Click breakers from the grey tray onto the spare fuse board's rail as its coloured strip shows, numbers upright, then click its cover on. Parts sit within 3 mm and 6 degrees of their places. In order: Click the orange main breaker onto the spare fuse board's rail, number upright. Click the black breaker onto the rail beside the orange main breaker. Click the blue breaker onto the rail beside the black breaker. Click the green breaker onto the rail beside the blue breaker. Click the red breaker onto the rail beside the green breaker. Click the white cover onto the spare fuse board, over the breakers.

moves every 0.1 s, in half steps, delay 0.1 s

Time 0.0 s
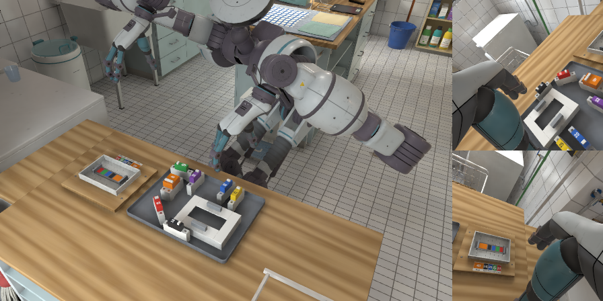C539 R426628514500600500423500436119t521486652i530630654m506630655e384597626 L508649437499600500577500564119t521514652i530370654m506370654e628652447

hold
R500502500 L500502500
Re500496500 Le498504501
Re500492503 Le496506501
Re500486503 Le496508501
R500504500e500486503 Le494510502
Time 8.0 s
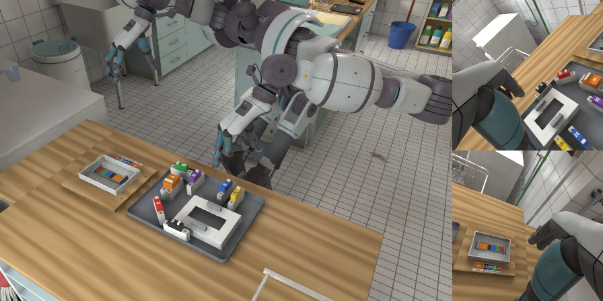C539 R426628514500600500423500436119t521486652i530630654m506630655e384583628 L508649437499600500577500564084t521514652i522375654m508445593e642617457

R504500539 L465518511500546500500t500495501i499506500
R504500561 L454524517500564500500t500491501i500509500
R507500577 L453524518500570500500t500489501i500509499
R509500589 L453524516501572502500t500488501
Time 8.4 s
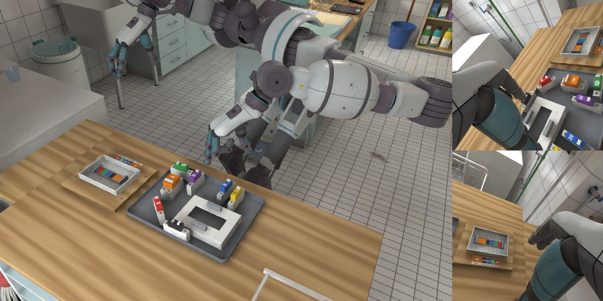C539 R427628525500600500423500436119t521486652i530630654m506630655e383585639 L500654439500600500596500528070t522506654i522386656m508445593e638618453

R509500592e509508586 L453524516503572500500i500505499
R508500587e513508588 L453524516503574500500t500496498e441490461
R507500580e514510579 L453526516501574502500t500494499i500505500
R507502562e511510561 L447526515501582502500t500498500i500506500m500500499
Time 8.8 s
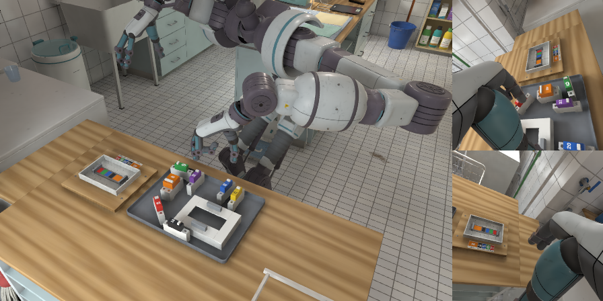C539 R429628543500600500423500436119t521486652i530630654m506630655e385587656 L491658443500600500598500481058t522496653i522391654m508445593e628617446

R503500541 L443528516500584500500t500482500i501521499m500500497
R500502518e506504516 L447528515500576500500t500498500i499500500m500501500e402478454
Re501502504 L452526514500574500500t500499500i500495500m500500501e400476458
L453524513500572500500
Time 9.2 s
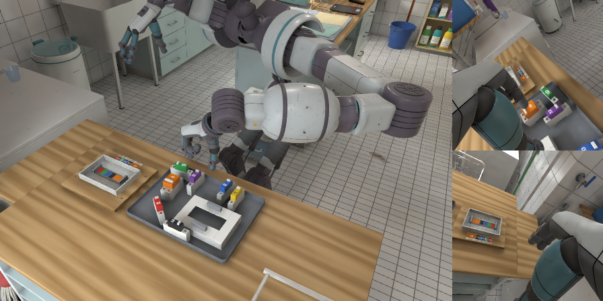C539 R430628549500600500423500436119t521486652i530630654m506630655e387589662 L480664446499600500572500430048t522489653i521397655m508446593e607613436

L453524516502572499500i500496500
L452526517502572499500
R498500501 L450524515500574500500
L453528516499572498500e378484482
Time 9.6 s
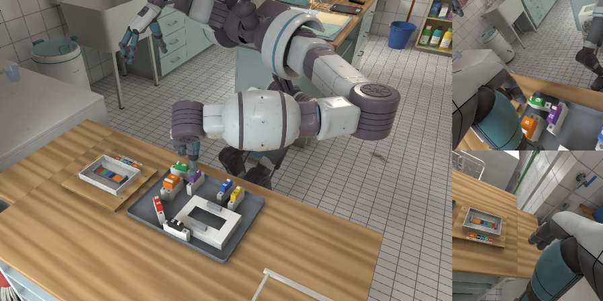C539 R430628549500600501423500436119t521486652i530630654m506630655e387588662 L470669449499600501527501404052t522491654i521393655m508445593e584611430

L455528514499572498500e380484490
L457530515499572498500
L459534513500570500500e389494501
L463536512500558500500e401484507
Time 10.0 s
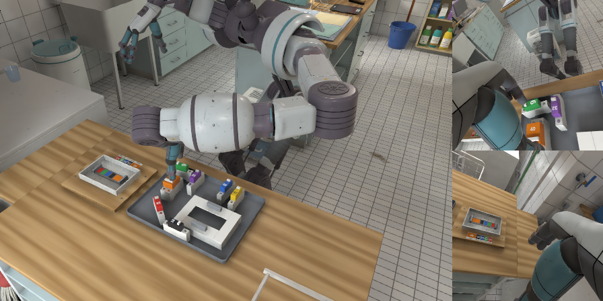C539 R430628549500600501423500436119t521486652i530630654m506630655e387589662 L461676452500600501476501403052t522491654i521393655m508445593e559609429

L469530510497544500500
L481516505497524500500
hold
L502500499
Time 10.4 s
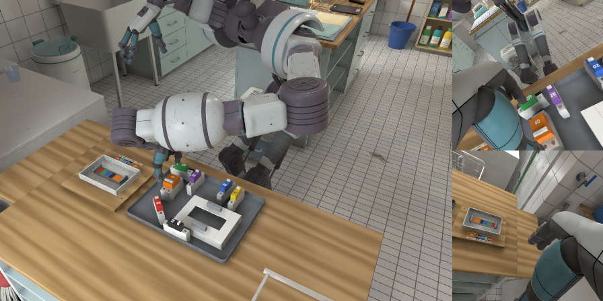C539 R429628549500600501423500436119t521486652i530630654m506630655e387588662 L457680454500600501456501410052t522491654i521393655m508445593e549607430

hold
L501504502t500499500i500502500
L504522505t500495500i500505500
L508542506498500501500t500492500i500509500
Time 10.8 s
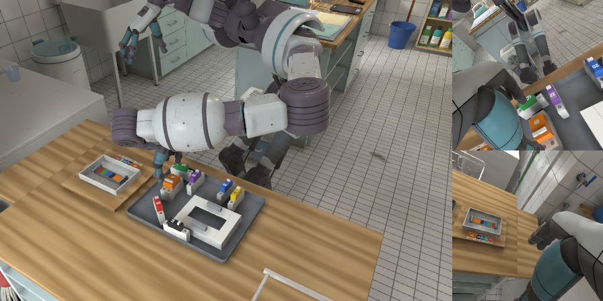C539 R430628549500600500423500436119t521486652i530630654m506630655e387588662 L457681454500600500457500410050t522490654i521395655m508445593e549608430

L508552504t500489500i500511500
L503548500t500490500i501511500
L500536500t500490500i501511500
L498526501t500491500i501511500
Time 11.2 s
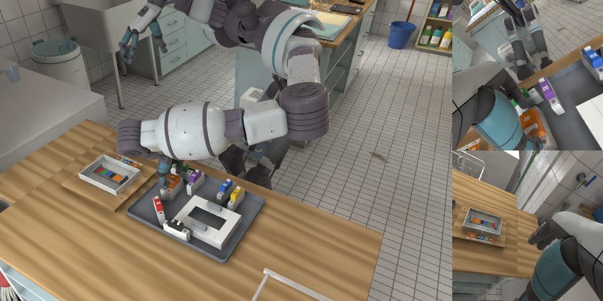C539 R430628549500600501423500436119t521486652i530630654m506630655e387588662 L458691454500600500457500410032t522478654i522407655m508445593e549611430

L500514500t500491499i501511500
Lt500501499
Lt500496499i500504499m500500498
Lt500489498i501510497m500501496
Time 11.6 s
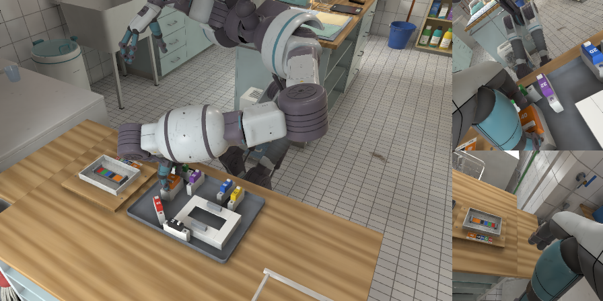C539 R430628549500600500423500436119t521486652i530630654m506630655e387588662 L458692455500600500457500410026t522476653i522413655m508445593e549612430

Lt501483497i502513496
Li502513497m500500496
L500498500t501483497i502515497m500500496
L500478500m500500496
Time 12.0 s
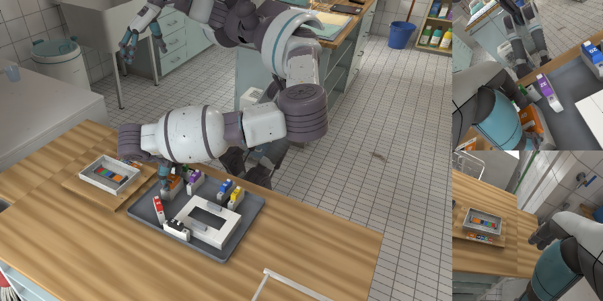C539 R430628549500600500423500436119t521486652i530630654m506630655e387588662 L458692454500600500457500410023t522473653i523414654m508446588e549612430

L500452500499498498500i502516497m500500496
L500416500498494501500m500500496
L498396501498486501500e521466501
L494410502500464500500m500500496e534470500
